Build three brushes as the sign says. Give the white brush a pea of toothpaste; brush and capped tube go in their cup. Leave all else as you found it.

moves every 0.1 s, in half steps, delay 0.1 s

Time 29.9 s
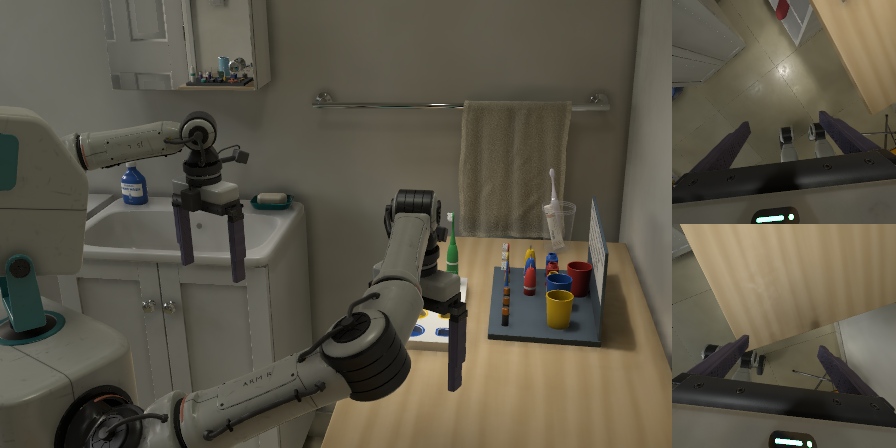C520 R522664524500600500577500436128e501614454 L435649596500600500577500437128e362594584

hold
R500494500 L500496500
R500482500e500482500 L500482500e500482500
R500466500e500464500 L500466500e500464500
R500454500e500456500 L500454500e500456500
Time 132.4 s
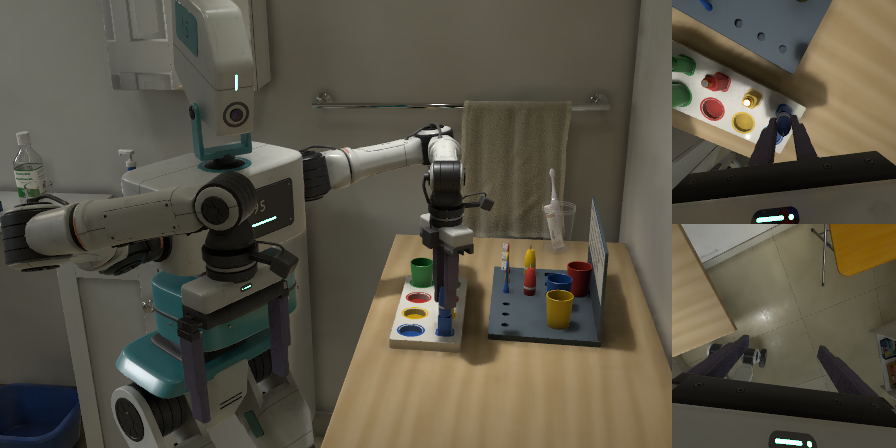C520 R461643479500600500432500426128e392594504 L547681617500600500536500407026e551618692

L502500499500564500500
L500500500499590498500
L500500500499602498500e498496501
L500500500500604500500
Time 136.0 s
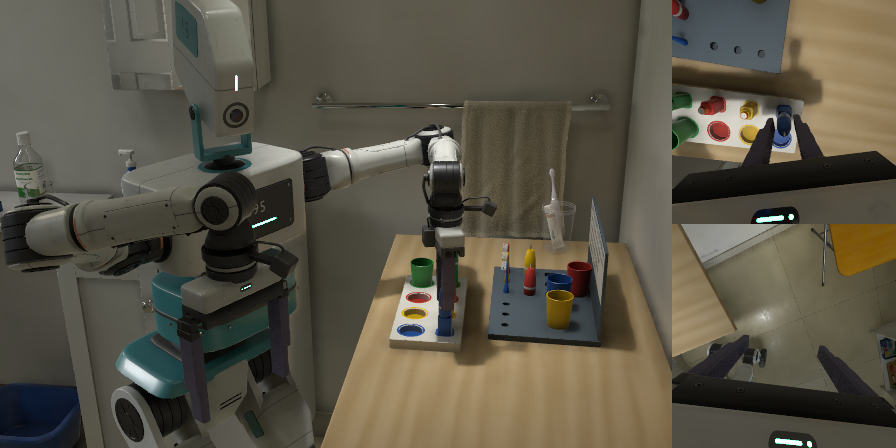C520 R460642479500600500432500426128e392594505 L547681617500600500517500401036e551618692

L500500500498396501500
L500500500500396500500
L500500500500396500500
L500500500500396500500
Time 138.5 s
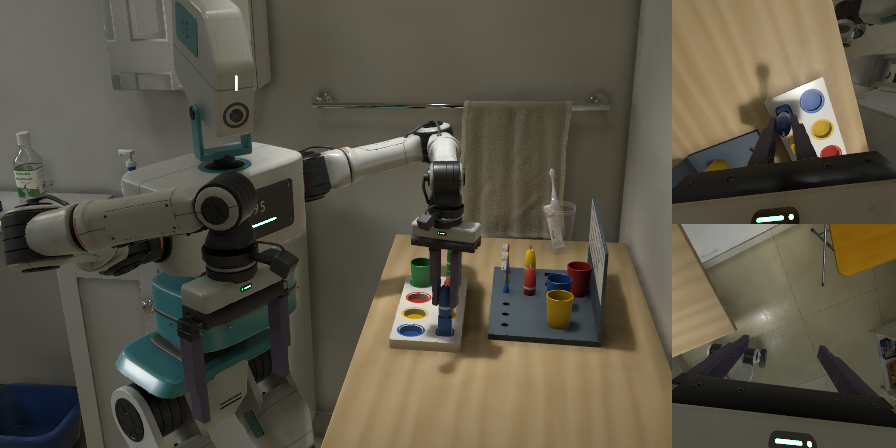C520 R461643479500600500432500426128e392594505 L547681617500600500410500545026e551616693

L500500500500588500500e500498500
L500500500500604500500
L500500500500604500500
L500500500502604499500
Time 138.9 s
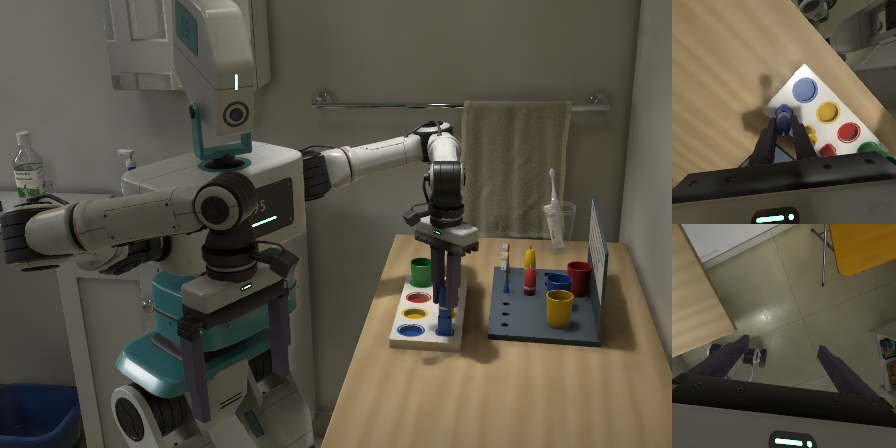C520 R461642479500600500432500426128e392593504 L547681617500600500446500584026e551616693

L500500500502604499500e500496500
L501500502500606500500
L501500502500606500500
L500500500500604500500
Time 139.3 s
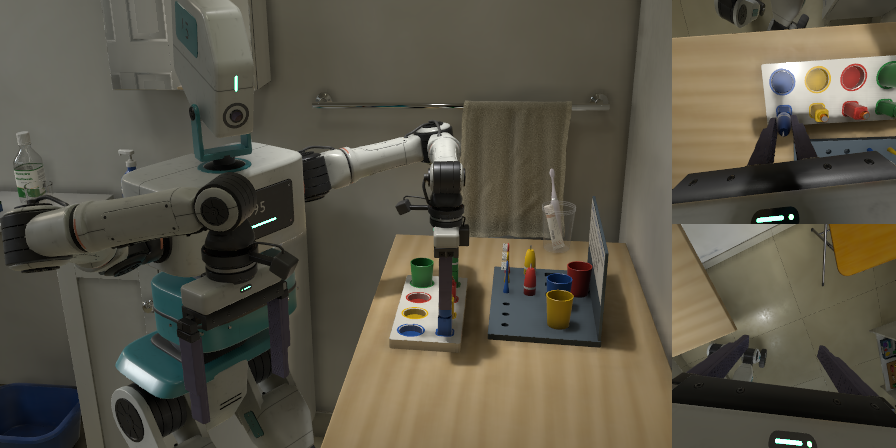C520 R460643479500600500432500426128e392594505 L547681617500600500522500597026e551617692

L500500500500604497500
L500500500499604498500e500500500
L502500499500604500500
L502500499500604500500
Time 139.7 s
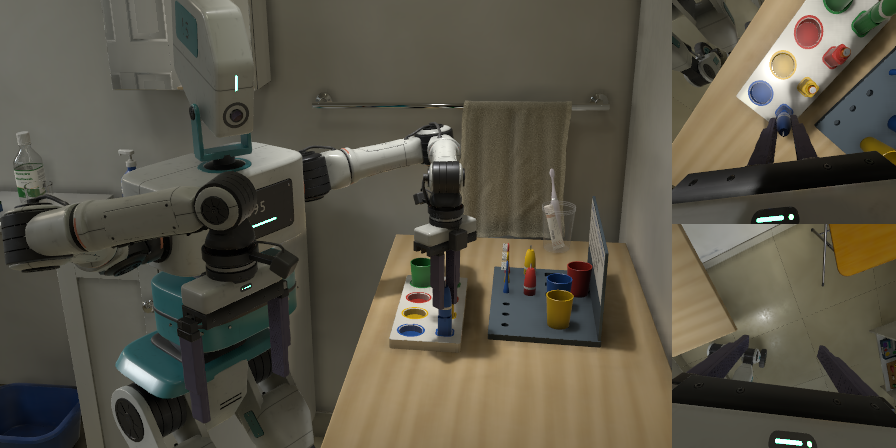C520 R461642479500600500432500426128e392593504 L547681617500600500585500552026e551618693

L502500499500606500500
L502500499499606498500e498498501
L500500500499604498500
L500500500499604498500
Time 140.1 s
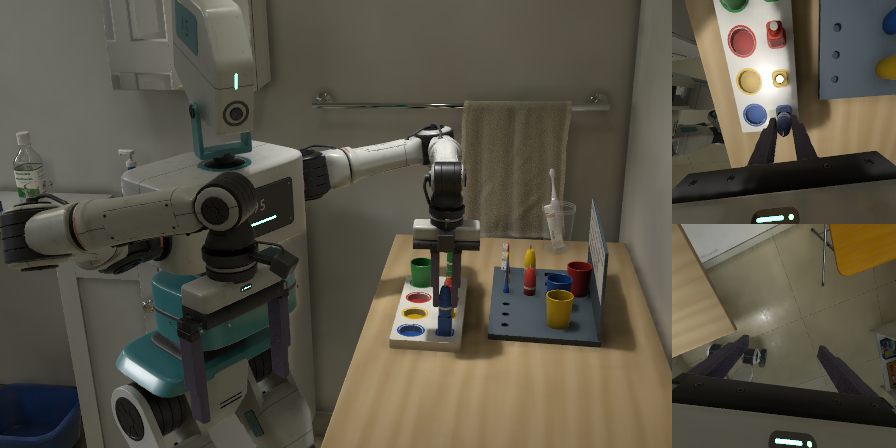C520 R460643479500600500432500426128e392593504 L547681617500600500597500474026e551618692

L502500499500604500500
L502500499500604500500e500496500
L500500500499606498500
L500500500499606498500
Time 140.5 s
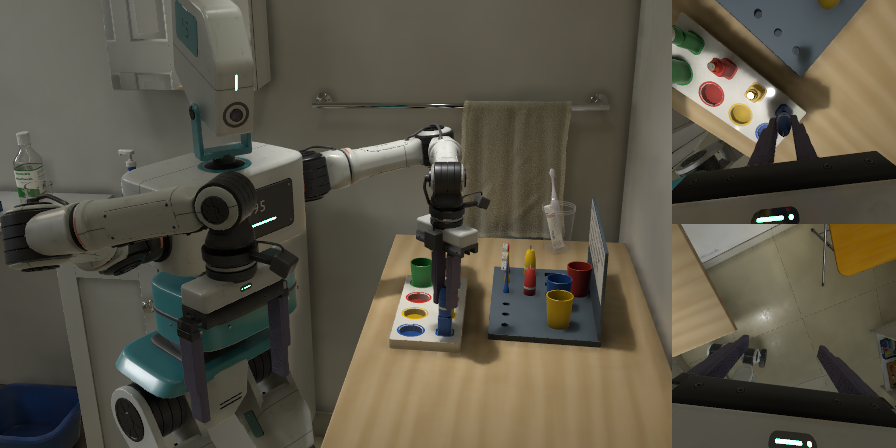C520 R461642479500600500432500426128e392593504 L547681617500600501549501413026e551618692

L502500499500604500500
L502500499500604500500
L500500500500604500500
L500500500500604500500e500498503
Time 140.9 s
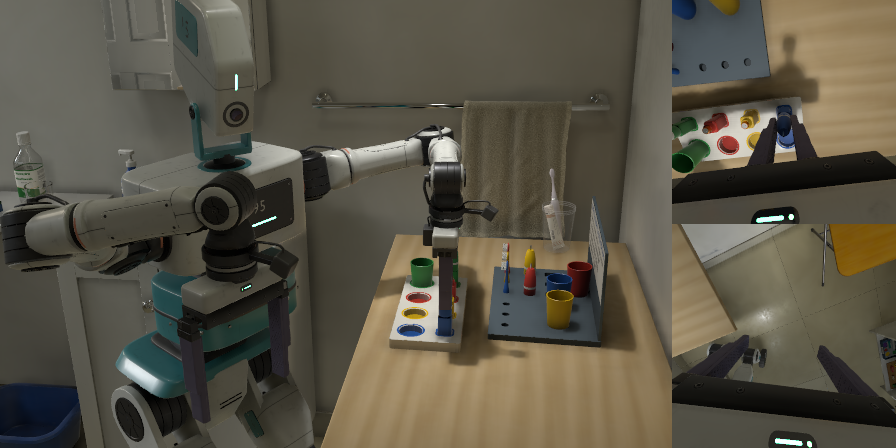C520 R461643479500600500432500426128e392593504 L547681617500600500471500404026e551619692

L500500500500604500500
L500500500500606500500
L500500500500598500500
L500500500500560500500
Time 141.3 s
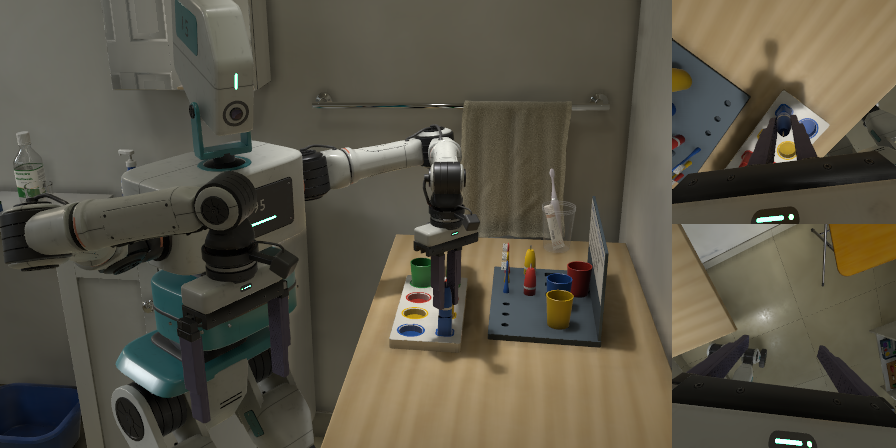C520 R461643479500600500432500426128e392593504 L547681617500600500411500454026e551619692

L500500500500520500500
hold
hold
L500500500500500500511
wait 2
